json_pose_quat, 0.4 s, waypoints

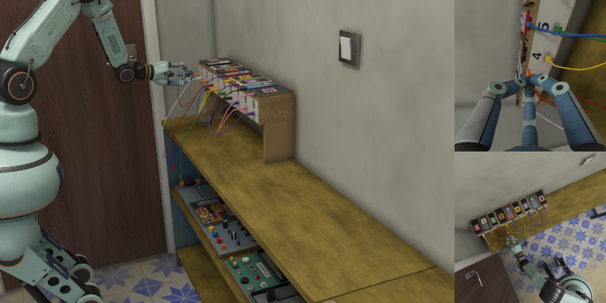R 607 232 1007, 98 3 -21, -21 35 -91, 0, tips 0 -8 147, 8 4 148, -6 2 147. Base. Camera -34 -1595 1460, 37 85 -37, 91 -41 -5
{"arm": {"position": [0.607, 0.232, 1.007], "rotation": [0.524, -0.450, 0.634, -0.348], "gripper": 0.000, "thumb": [0.000, -0.008, 0.147], "index": [0.008, 0.004, 0.148], "middle": [-0.006, 0.002, 0.147]}, "base": [0.000, 0.000, 0.000]}

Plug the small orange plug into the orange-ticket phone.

{"arm": {"position": [0.649, 0.225, 1.003], "rotation": [0.525, -0.463, 0.615, -0.363], "thumb": [0.000, -0.002, 0.144], "index": [-0.003, -0.002, 0.142], "middle": [0.003, -0.001, 0.143]}}
